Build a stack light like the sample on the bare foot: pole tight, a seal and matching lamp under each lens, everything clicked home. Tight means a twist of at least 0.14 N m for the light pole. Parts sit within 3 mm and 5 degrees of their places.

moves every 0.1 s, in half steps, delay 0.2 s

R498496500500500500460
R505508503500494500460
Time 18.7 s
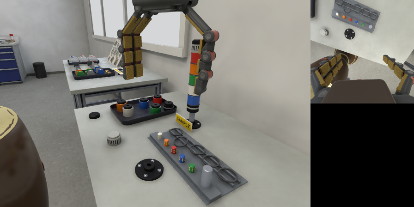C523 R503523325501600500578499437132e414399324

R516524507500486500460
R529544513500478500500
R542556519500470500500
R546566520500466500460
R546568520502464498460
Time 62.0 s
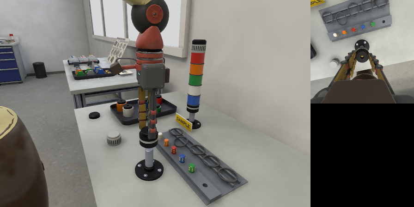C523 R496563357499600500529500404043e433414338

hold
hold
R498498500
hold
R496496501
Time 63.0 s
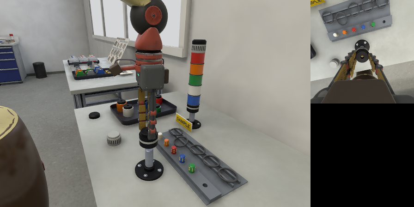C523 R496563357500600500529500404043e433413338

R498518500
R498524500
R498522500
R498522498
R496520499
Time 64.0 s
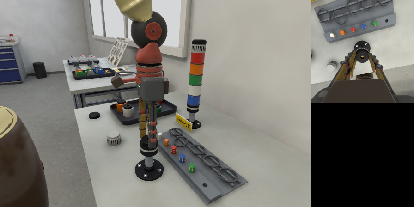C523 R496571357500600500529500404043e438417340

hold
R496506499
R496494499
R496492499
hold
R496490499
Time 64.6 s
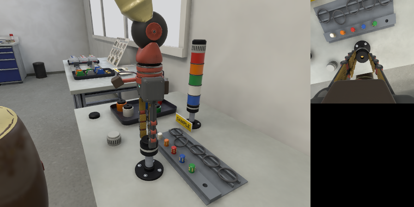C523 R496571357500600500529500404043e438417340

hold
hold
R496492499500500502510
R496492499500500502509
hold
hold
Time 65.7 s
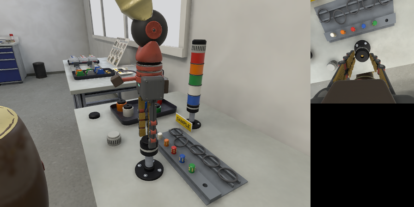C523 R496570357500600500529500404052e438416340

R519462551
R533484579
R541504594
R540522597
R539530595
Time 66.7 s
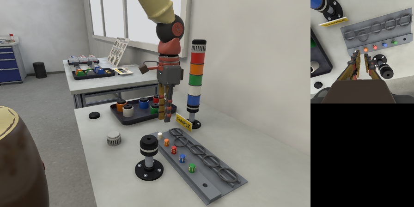C523 R512571393499600499529499404014e449428360

R530548576
R522550555
R512550530
R504536509
R498516500
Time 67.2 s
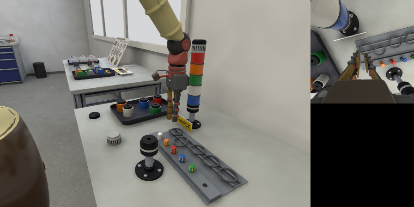C523 R519582411499600499530499404014e456440370

hold
R498496498
hold
hold
hold
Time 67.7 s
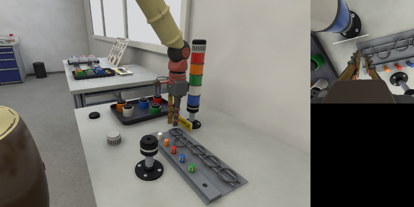C523 R520587412500600500529500404014e458444371

R500496500
hold
hold
hold
R496504499500490500500
R494510501500478500500
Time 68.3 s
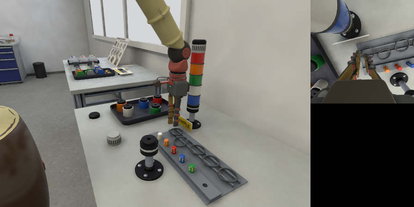C523 R520587412500600500529500404014e458444371

R494516501500472500500
R494516501500474500500
R494520499500480500500
R494520501
R496512501
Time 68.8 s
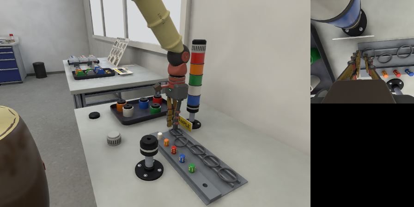C523 R519592412499600500547500412014e459447373

hold
R498500498
hold
hold
R498500498500500500486
hold
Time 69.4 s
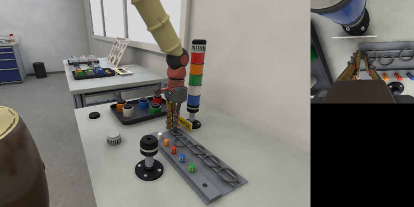C523 R519594413500600500548500412014e459448373

hold
hold
hold
hold
hold
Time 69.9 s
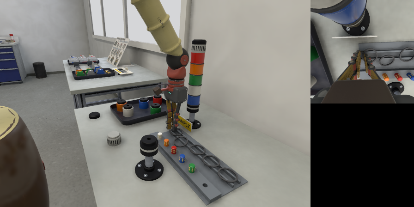C523 R519594413500600500549500413005e459448373

hold
hold
hold
R497488496
R497468494
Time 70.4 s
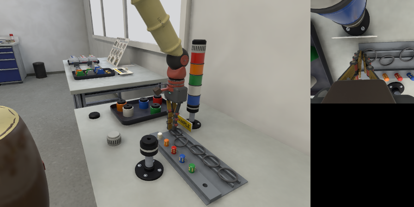C523 R519594413500600500548500413004e459448373

R491444483502502500500
R481426463504504501500
R469424441507506503500
R465426427507508503500
R459434420507508503500
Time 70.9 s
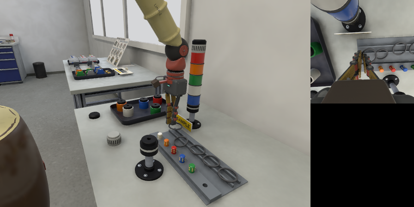C523 R517583408500600502547502412004e456440369

R461436418507508505500
R458440416507508505500
R458442416507510505500
R456446414507510505500
R454450413507510507500
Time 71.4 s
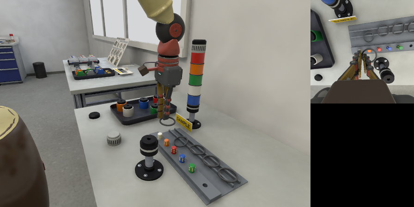C523 R506566386498599510540510409004e443421350

R453462411510512508500
R455478410512514508500
R463502427509512506500
R476524456
R489530482
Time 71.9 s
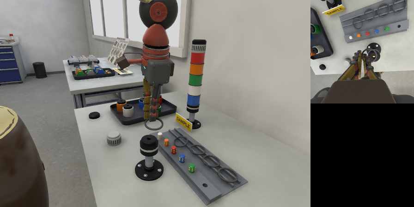C523 R496559364495598520530521407004e433413335

R497518496
hold
hold
hold
hold
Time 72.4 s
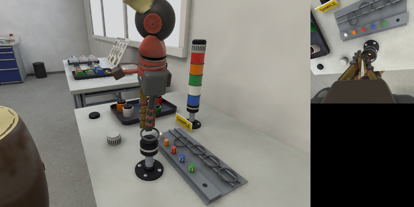C523 R495564362494598519529520406004e435414335

hold
R498508498
R497516496
R495520497
R496512501500500500510
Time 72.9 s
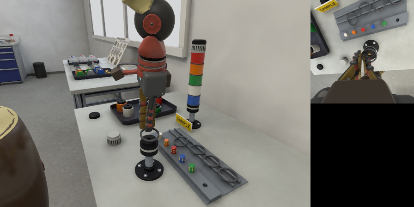C523 R495565362494598519529520406004e436415335

R496506503500500500508
hold
hold
hold
Re509494503
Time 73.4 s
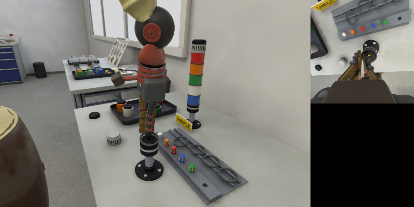C523 R495568362493598520529521406009e438417335

R496496499
R496486499
R498476498
R500468500
R498472500
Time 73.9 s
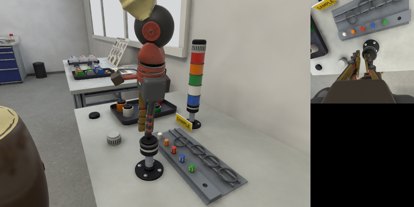C523 R495566362494598520529521406014e437415335

R498480500
hold
hold
hold
R504480499
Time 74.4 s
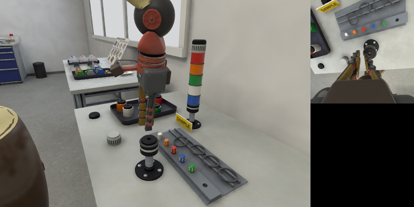C523 R495562362494598520529521406014e435413335

R510466500500504500516
R516468501496516501500
R518488501492528503500
R524502500491536504500
R531508501491538504500
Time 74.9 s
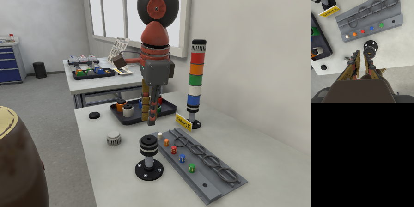C523 R498558362494598518519519404017e434412335

R533510500491538504500
R533510500491536504500
R533510500492536501500
R533512500492536499500
R531512501492538499500
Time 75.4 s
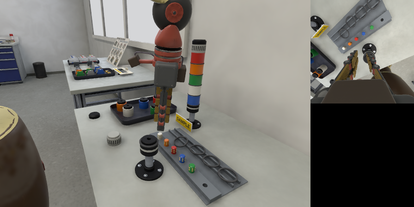C523 R507561362496599512487511401030e441415337

R531512501490538500500
R528514499492538499500
R524518500492536499500
R522518500492536499500
R520518500491536497500
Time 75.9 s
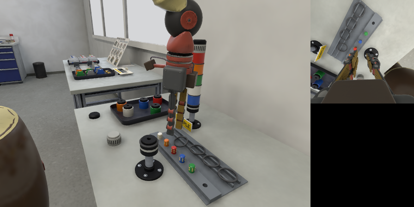C523 R515565362498600506455504411030e447420340

R520520500493534497500
R518528501493528497500
R520542500496516499500
R518556501
R514560498
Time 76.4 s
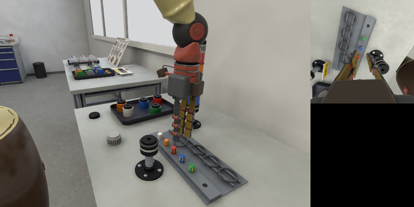C523 R520573363499600500434499425030e454426343

R506550497
R500528498
hold
R496496501
hold
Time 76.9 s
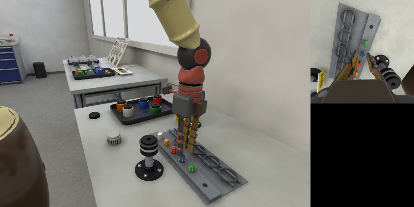C523 R523584362499600500434499425030e460433345

hold
R498512500
R498526498
R496536499
R498530498
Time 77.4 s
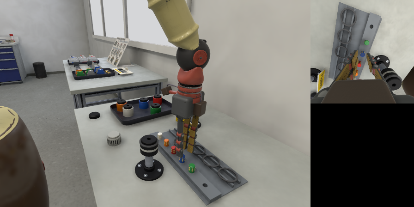C523 R522586362499600500434499425030e461435345

R496518501
hold
hold
R498496498500502498470
hold
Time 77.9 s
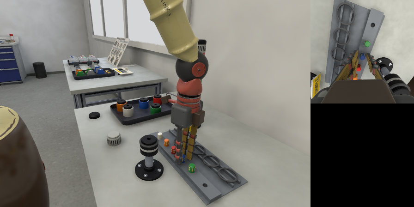C523 R522591363499600500434500425030e463438346

R498496500500500500500
R498496500
hold
hold
hold
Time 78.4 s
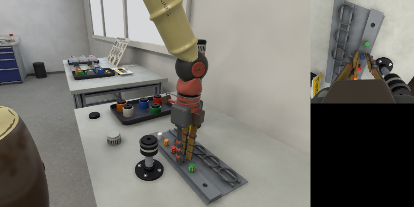C523 R523591363500600500434500425023e463438346

hold
hold
hold
R498492498
R496472499
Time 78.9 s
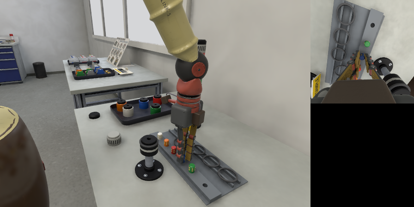C523 R523591362500600500434500425016e463438346

R496446499
R487416498
R479400496
R473408495500498500500
R469428495500494502500
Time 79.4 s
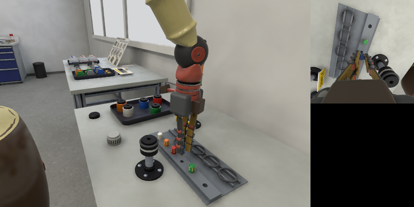C523 R520577362500600500434500425016e455428344

R471454495500480502500
R477466496500468502500
R477474494500460502500
R477474496500460500500
R473476495500460500500
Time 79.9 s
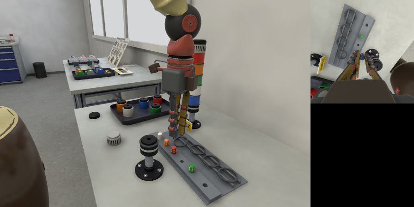C523 R514565361500600500450500414016e446419341

R471476495500460500500
R470478493500460500500
R470478493500460500500
R468480493500460500500
R466480494500460500500
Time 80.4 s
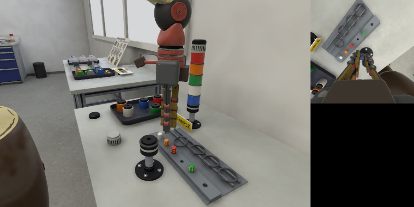C523 R508560359500600500483500402016e439415340

R464482494500460500500
R464482494500460500500
R466488494500460502500
R470496493500462502500
R477514494500474500500
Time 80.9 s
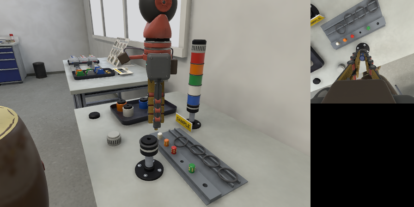C523 R500557358500600500518500402016e432410338

R483526497500488500500
R487520498
R494506499
hold
hold
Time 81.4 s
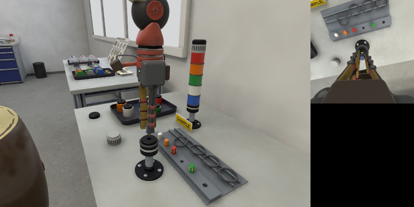C523 R496561357499600500529500404016e433411338

hold
hold
R498510500
R498522498
R498528498
R500524498500500498500
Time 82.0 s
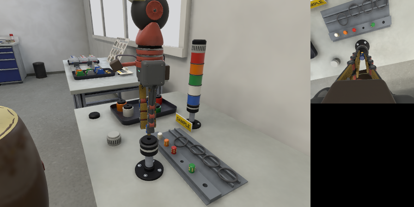C523 R496562357499600500529500404016e434413339

R498524498
R498522498
R498522498
hold
hold
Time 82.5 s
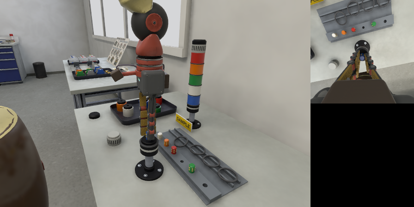C523 R496567357500600500529500404016e437414339

R498506498
R498492498
R498488498
hold
hold
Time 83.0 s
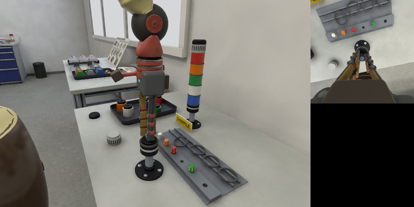C523 R496567357500600500529500404016e436414339

R498488498500498500510
R498488500500498500509
hold
hold
R498490498500500500500
hold
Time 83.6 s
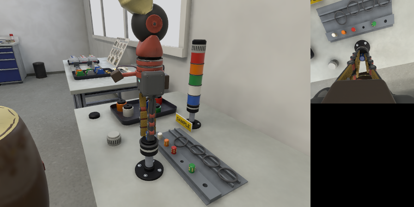C523 R496567357500600500529500404017e436414339

R498496500
R498474500
R496452509500500500535
R491450540
R487468577
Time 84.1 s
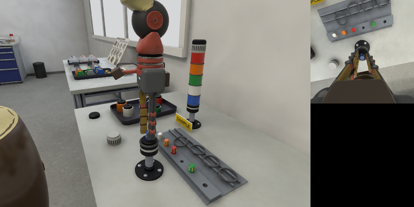C523 R497565357500600500529500404025e435413339

R487492606
R489508618
R487514620500500500500
R485516619
R483514619
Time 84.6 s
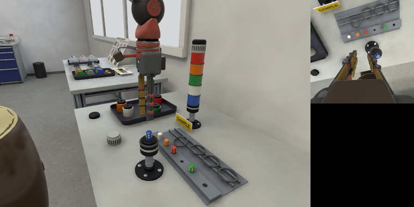C523 R494559376500600499529499404040e432412347

R483514619
R485514619
R487516618
R487516618
R487516618
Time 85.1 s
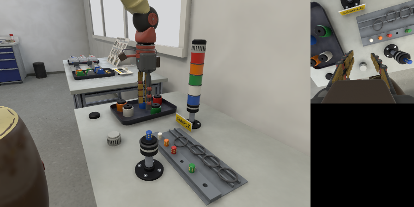C523 R491563406500600499529499404060e434418363

R485514619
R487514618
R487514618
R487516618
R487516618
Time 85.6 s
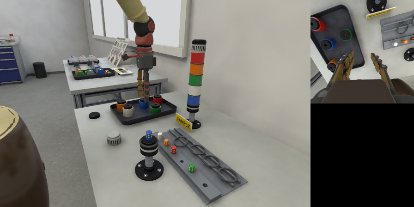C523 R488568440500600499529499404060e435430383

R488516616
R489520610
R489526599
R492538567
R497544531
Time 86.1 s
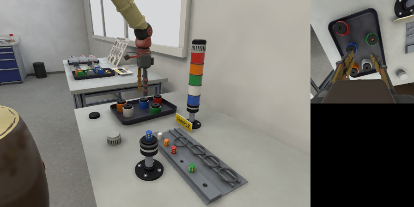C523 R485572466500600499529499404060e435442397

R501532506
hold
hold
R499496496
hold
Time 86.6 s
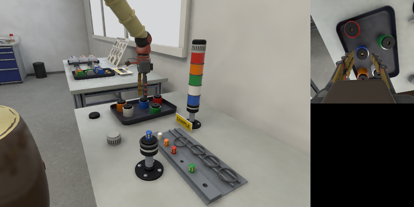C523 R484580476500600499529500404060e436451403

hold
hold
R501496496
hold
R501496496
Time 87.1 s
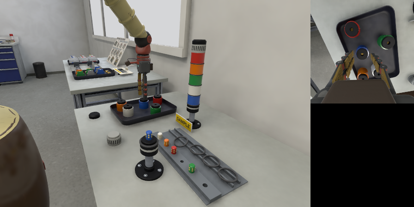C523 R484580476500600500529500404060e436451403

hold
hold
R500506498
R500516500
R500524498
R500520498
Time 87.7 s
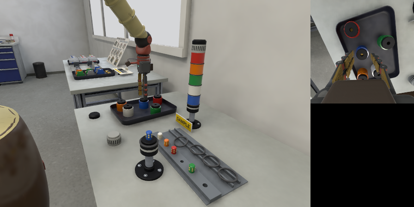C523 R484581476500600500529500404060e437451403

R499512496
hold
hold
R499496496500500500460
R500496498500500500460
R500496498500500500460
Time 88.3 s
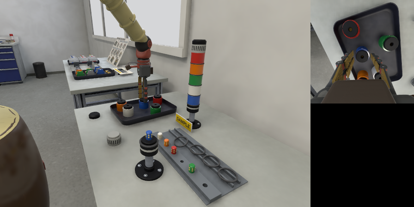C523 R484585476500600500529500404060e437454404

hold
R499496496500500500460
R501496496500500500460
R502496498500500500460
R500496498500500500490
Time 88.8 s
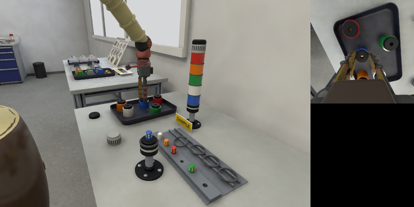C523 R484585476500600500529500404044e437454405

R500496498500500500490
R499496496502500500490
R499492496
R499474496
R501452494
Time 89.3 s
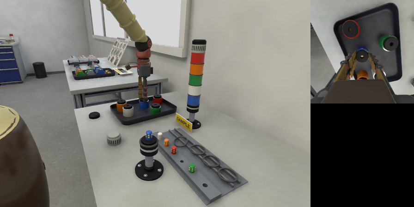C523 R484585476500600500529500404043e437453404

R505430471
R506424442
R509436413
R512454396
R512468388
